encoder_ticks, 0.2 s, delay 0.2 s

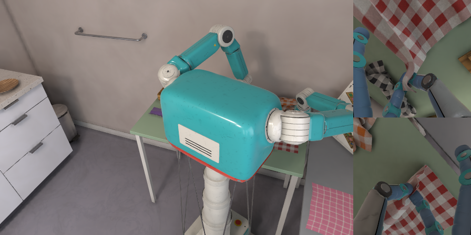R joints 66 44 -78 92 58 -61 -128, 541 -170 121, 36 10 -93, -89 -27 -38, 0, tips 0 -8 121, 75 0 122, 0 3 119, -75 0 122. L joints 118 12 -146 98 105 -10 108, 463 94 125, 22 -9 -97, -94 -29 -19, 0, tips 0 -4 121, 75 0 122, 0 -9 126, -75 0 121. Torso joints 545. Base. Camera -696 -468 1095, 55 55 -62, 65 -75 -9
2797,2550,1155,3096,2711,1356,591,0,0,-8,121,75,0,122,0,3,119,-75,0,122,3387,2190,382,3163,3241,1930,3271,0,0,-4,121,75,0,122,0,-9,126,-75,0,121,545,0,0,2048

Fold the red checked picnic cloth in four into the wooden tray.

2770,2579,1152,3158,2651,1368,641,0,0,19,97,76,0,122,0,-29,84,-75,0,122,3348,2231,457,3236,2756,1807,3706,0,0,-32,93,75,0,122,0,37,74,-76,0,121,546,0,0,2048
